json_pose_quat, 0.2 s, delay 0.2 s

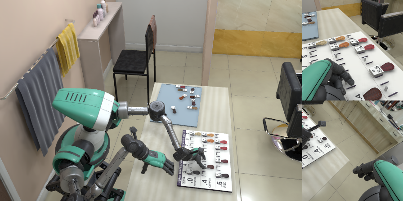R 502 -206 1171, 1 1 -100, 92 38 1, 96, tips 15 -12 123, 21 106 124, 4 106 125, -13 107 122, -28 104 102. L 674 144 885, 55 4 -84, 6 -100 -1, 29, tips 15 -16 125, 15 -78 126, 6 -43 74, -10 -41 66, -22 -40 58. Base. Camera 735 -1010 2191, -24 76 -61, 96 28 -2
{"right": {"position": [0.502, -0.206, 1.171], "rotation": [0.002, 0.556, 0.831, 0.006], "gripper": 0.096, "thumb": [0.015, -0.012, 0.123], "index": [0.021, 0.106, 0.124], "middle": [0.004, 0.106, 0.125], "ring": [-0.013, 0.107, 0.122], "little": [-0.028, 0.104, 0.102]}, "left": {"position": [0.674, 0.144, 0.885], "rotation": [0.014, -0.958, -0.025, -0.287], "gripper": 0.029, "thumb": [0.015, -0.016, 0.125], "index": [0.015, -0.078, 0.126], "middle": [0.006, -0.043, 0.074], "ring": [-0.010, -0.041, 0.066], "little": [-0.022, -0.040, 0.058]}, "base": [0.000, 0.000, 0.000]}

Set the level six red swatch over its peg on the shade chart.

{"left": {"position": [0.658, 0.181, 0.902], "rotation": [0.015, -0.957, -0.027, -0.287], "thumb": [0.015, -0.016, 0.124], "ring": [-0.010, -0.040, 0.066], "little": [-0.021, -0.039, 0.059]}}
